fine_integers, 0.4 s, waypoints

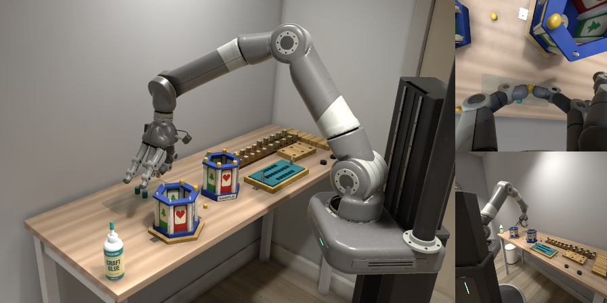R 595 -269 118, 8 10 -99, 57 81 13, 6, tips 0 -17 158, 30 115 164, 0 12 160, -30 116 165. Base. Camera 524 1062 788, -10 -91 -40, -100 9 4
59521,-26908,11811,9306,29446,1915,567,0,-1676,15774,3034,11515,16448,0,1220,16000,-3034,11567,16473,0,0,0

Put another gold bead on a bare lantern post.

58107,-19248,15478,9333,29510,1906,0,0,-867,15382,3034,11175,16766,0,23,15405,-3034,11743,16390,-1,0,1
